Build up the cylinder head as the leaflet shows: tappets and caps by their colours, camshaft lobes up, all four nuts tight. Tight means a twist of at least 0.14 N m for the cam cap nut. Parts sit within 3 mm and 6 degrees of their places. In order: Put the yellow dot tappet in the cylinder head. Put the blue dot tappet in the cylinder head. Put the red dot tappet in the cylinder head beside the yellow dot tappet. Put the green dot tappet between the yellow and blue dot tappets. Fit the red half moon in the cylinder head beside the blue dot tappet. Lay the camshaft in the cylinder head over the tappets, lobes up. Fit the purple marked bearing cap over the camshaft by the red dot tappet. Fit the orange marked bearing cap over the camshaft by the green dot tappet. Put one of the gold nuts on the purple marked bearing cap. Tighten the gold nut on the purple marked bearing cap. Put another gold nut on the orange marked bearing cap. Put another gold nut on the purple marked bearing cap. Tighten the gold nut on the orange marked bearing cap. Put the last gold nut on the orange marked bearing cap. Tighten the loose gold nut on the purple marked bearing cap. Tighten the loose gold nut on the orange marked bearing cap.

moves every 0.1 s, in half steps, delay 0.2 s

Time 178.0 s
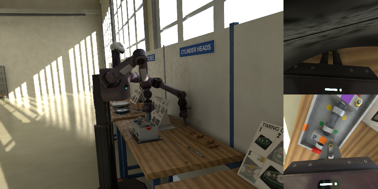C508 R508615651499600500571500570012e497489603 L597649719512599499495500400012e534548758

R497500500501606498500
R497500500501606498500
R497500500500604500500
R497500500500604500500e503520482
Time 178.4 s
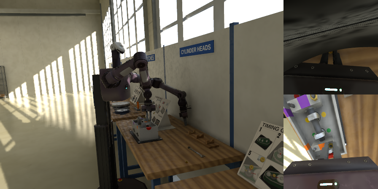C508 R509615651500600500600500496012e498494598 L597649719512599499495500400012e534548758

R497500500501606498500
R497500500501606498500
R497500500500604500500
R497500500500604500500e503522490
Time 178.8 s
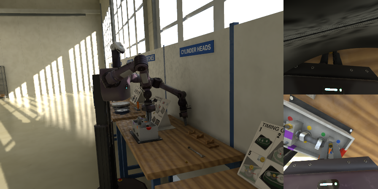C508 R509615651500600500559500419012e498501592 L597649719512599499495500400012e534547758

R497500500501604498500
R496500502501606498500
R496500502500606500500e501524488
R496500502502604501500
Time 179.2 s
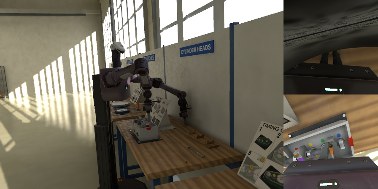C508 R509615651501600500482500402012e498506589 L597649719512599499495500400012e534547758

R496500502501604498500
R496500502500604500500e502520494
R496500502502606501500
R496500502501606498500
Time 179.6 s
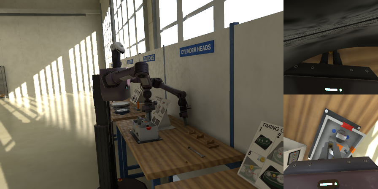C508 R509615650501600499423500436012e498510588 L597649719512599499495500400012e534548758

R498500503501604498500e499520492
R498500503502604501500
R498500503502606501500
R498500503501606498500e499520494
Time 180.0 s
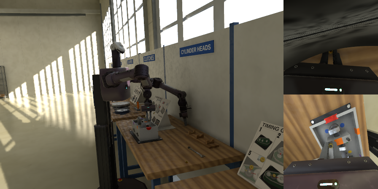C508 R509615650500600499402500521012e498515586 L597649719512599499495500400012e534548758

R498500503501604498500
R498500503501598498510e498508493
R498500503501560498508
R499500502500520500500
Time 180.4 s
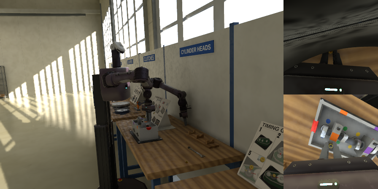C508 R508615650500600499439500579012e498518584 L597649719512599499495500400012e534547758

hold
hold
R497498500
R497498500501492498500
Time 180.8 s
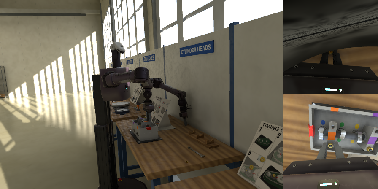C508 R509615651499600499454500589020e498519585 L597649719512599499495500400012e534548758

R497498498501456498500e499488502
R497500498500416500500
R497498500500398500500
R497498500500396500500e501478508
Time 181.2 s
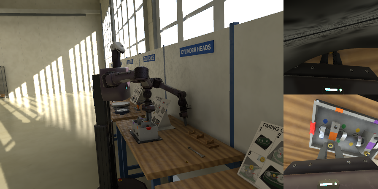C508 R509615651500600500427500569020e498516585 L597649719512599499495500400012e534547758

R498498499500396500500
R498500499500396500500
R498500499500396500500e502480511
R498500499500394500500
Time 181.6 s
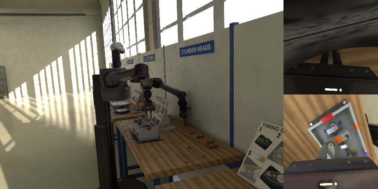C508 R509615651500600500400500506020e498513586 L597649719512599499495500400012e534548758

R497498500500394500500
R496498499498396499500e502478511
R497498498500396500500
R498498499500396500500e499476512
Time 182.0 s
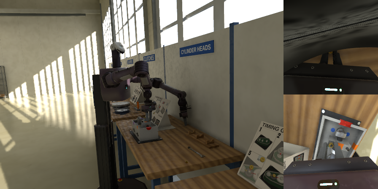C508 R509615651500600500434500425020e499507589 L597649719512599499495500400012e534548758

R497500500500396500500
R497500500500396500500
R498498499500396500500e499476512
R498498499500396500500
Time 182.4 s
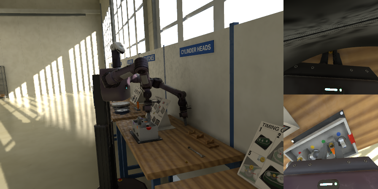C508 R509615651500600500498500400020e498503591 L597649719512599499495500400012e534548758

R496498499500396500500
R496500499500396500500e498476516
R498500499500396500500
R498498499500396500500
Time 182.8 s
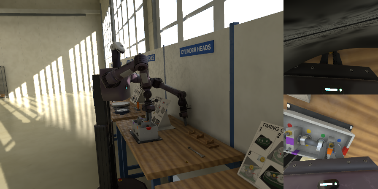C508 R508615651500600500570500428020e498498595 L597649719512599499495500400012e534548758

R498498499502394501500e497476520
R498498499500396500500
R497498500500396500500
R496500499500396500500e500500500
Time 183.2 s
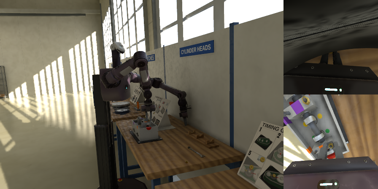C508 R509615651500600500600500501020e498493599 L597649719512599499495500400012e534548758

R497500498500396500500
R497500498500402500480
R498498499500436500500
R497498500500474500500
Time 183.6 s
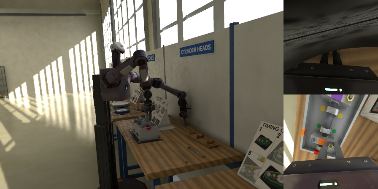C508 R509615651500600500563500577020e497489603 L597649719512599499495500400012e534548758

hold
hold
R500498500500500500500
hold
hold
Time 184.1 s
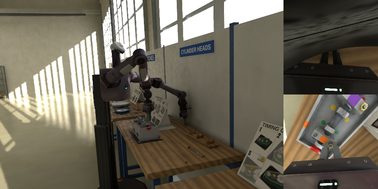C508 R508615651499600500554500584012e497488604 L597649719512599499495500400012e534548758

R500500500501544498500
R500500500501590498500
R500500500501606498500
R500500500501606498500
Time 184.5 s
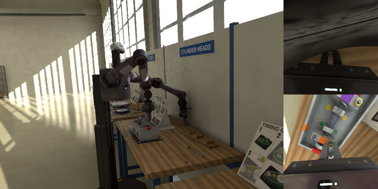C508 R508615651499600500571501570012e497489603 L597649719512599499495500400012e534548758

R498500499501606498500e501522478
R498500499501604498500
R497500500501604498500
R497500500501606498500
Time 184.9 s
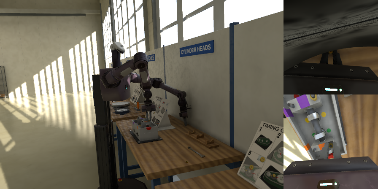C508 R509615651500600500599500487012e498496596 L597649719512599499495500400012e534548758

R497500500501606498500e502524484
R497500500500604500500
R497500500500604500500
R497500500501604498500
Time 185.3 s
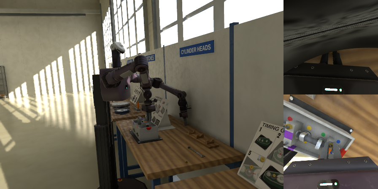C508 R509615651500600500559500419012e498501592 L597649719512599499495500400012e534547758

R497500500501604498500e500520487
R496500502500606500500
R496500502500606500500
R496500502500604500500
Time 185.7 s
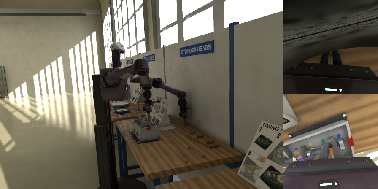C508 R509615651501600500493500400012e498505590 L597649719512599499495500400012e534548758

R496500502500604500500e502522491
R496500502501606498500
R496500502501606498500e499520492
R496500502502604501500
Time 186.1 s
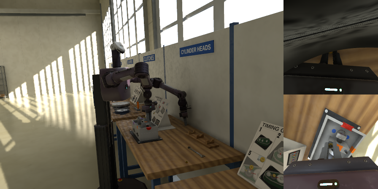C508 R509615650500600499423500436012e498510588 L597649719512599499495500400012e534547758

R498500503502604501500
R498500503503606500500e497520490
R498500503501606498500
R498500503500606500500
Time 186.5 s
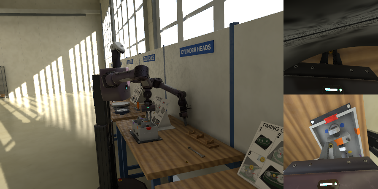C508 R509615650500600499402500522012e498516585 L597649719512599499495500400012e534547758

R498500503502604501500e500498503
R498500503501598498510
R498500503501560498508e498500496
R499498502502520501500
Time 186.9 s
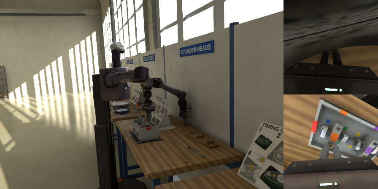C508 R508616650500600499446501584012e498517585 L597649719512599499495500400012e534547758

hold
R497500500500492500500
R496500499501454498500
R496500499501416498500
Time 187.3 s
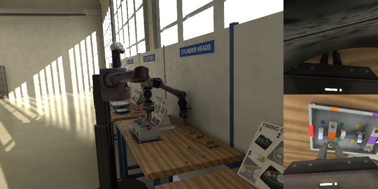C508 R509616651499600499452500588020e498517585 L597649719512599499495500400012e534548758

R498498499500400500500e503478510
R498498499500396500500
R497500500500394500500
R497500500500396500500e501478508
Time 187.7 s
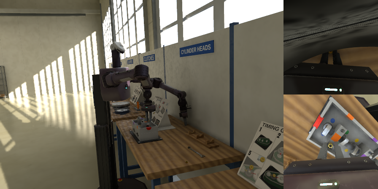C508 R509616651500600500406500535020e498513586 L597649719512599499495500400012e534547758

R498498499500396500500
R498498499498396499500
R498498499500396500500e502478514
R498498499500394500500
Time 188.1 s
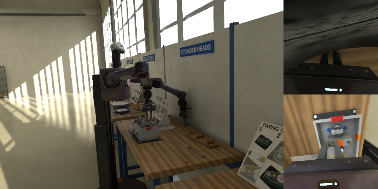C508 R509616651500600499409500458020e499509589 L597649719512599499495500400012e534548758

R498498499500396500500
R496500499500396500500e499478512
R498500499501396498500
R497498498500396500500
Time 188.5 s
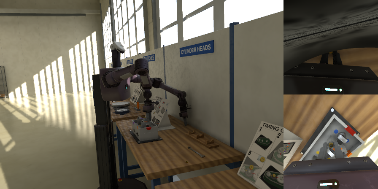C508 R509616651500600499458500409020e499505591 L597649719512599499495500400012e534547758

R496498499500396500500e500474517
R497500500500396500500
R497498500500396500500
R498498499500396500500
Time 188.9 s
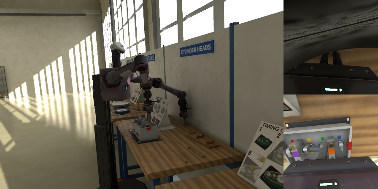C508 R509616651500600500536500407020e498499594 L597649719512599499495500400012e534547758

R497500498500396500500e498476519
R497500500500396500500
R498498499500396500500
R498498499500396500500
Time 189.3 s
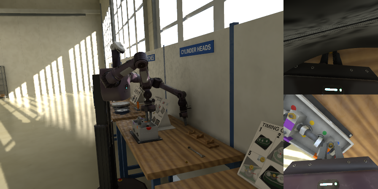C508 R509616651500600500596500470020e498493599 L597649719512599499495500400012e534547758

R498498499500394500500e499496504
R496500499500394500500
R497500498500396500500e500504497
R497498498500404500480
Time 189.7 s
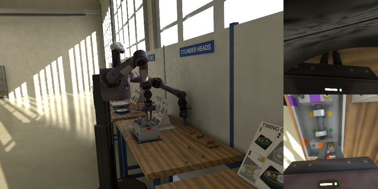C508 R509616651500600500587500549020e497490602 L597649719512599499495500400012e534548758

R498498499500438500500
R497498500500474500500
R497500500500492500500
hold
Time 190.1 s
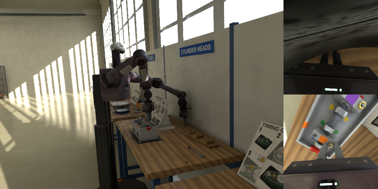C508 R509615651500600500555500583020e497490602 L597649719512599499495500400012e534548758

hold
hold
hold
R500500500500544500500
R500500500500586500500
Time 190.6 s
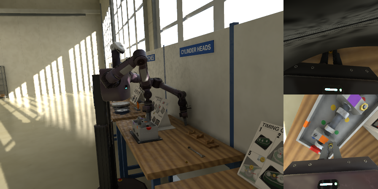C508 R508615651500600500554500584012e497490602 L597649719512599499495500400012e534548758

R500500500501600498500
R500500500501602498500
R498500499501602498500
R498500499501602498500
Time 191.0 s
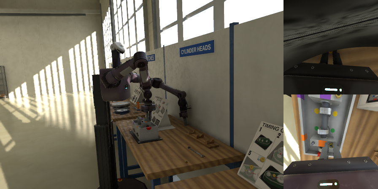C508 R508615651500600500596500529012e498495597 L597649719512599499495500400012e534548758

R497500500500600500500
R497500500500600500500e504524488
R497500500501600498500
R497500500501600498500
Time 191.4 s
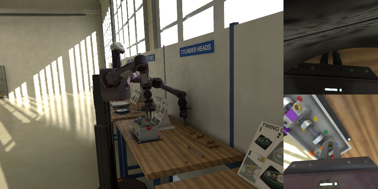C508 R509616651500600500589500454012e498500593 L597649719512599499495500400012e534547758

R497500500501602498500e500522487
R497500500500602500500
R497500500500600500500
R496500502501600498500e501522488
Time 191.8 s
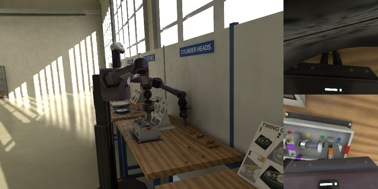C508 R509616651500600500531500405012e498505590 L597649719512599499495500400012e534548758

R496500502501600498500
R496500502500600500500
R496500502502602501500e499522492
R496500502503602500500
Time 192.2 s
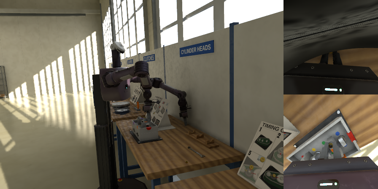C508 R509616650501600499456500410012e499510588 L597649719512599499495500400012e534547758

R496500502501600498500
R496500502500600500500
R498500503502600501500e499518492
R498500503502600501500
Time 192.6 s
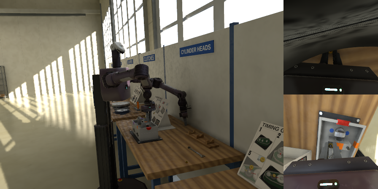C508 R509616650500600499406500467012e498515586 L597649719512599499495500400012e533548758

R498500503501600498500
R498500503501602498500e500510497
R498500503500602500500e502490501
R498500503500594500500
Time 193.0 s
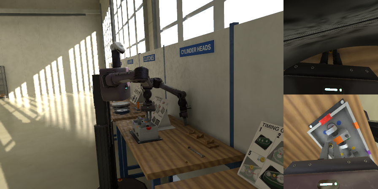C508 R508616650500600499409500542012e498518585 L597649719512599499495500400012e534547758

R498500503501558498500e498504496
R499500502503522500500
hold
R497500500500502500500
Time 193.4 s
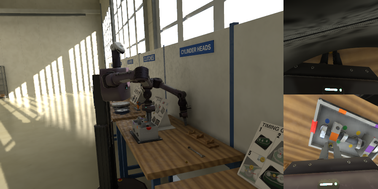C508 R509616651500600500436500577013e498517585 L597649719512599499495500400012e534548758

hold
hold
R497500500500500500510
R497500500500500500509
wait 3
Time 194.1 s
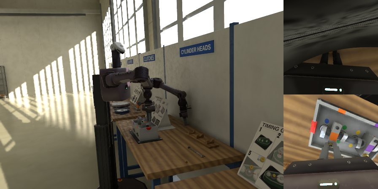C508 R509616651499600500436500577013e498517585 L597649719512599499495500400012e534548758

hold
R498496499 L496494499
R498482493 L497478498500502500500
R496470482500498500504 L498458493500504500500
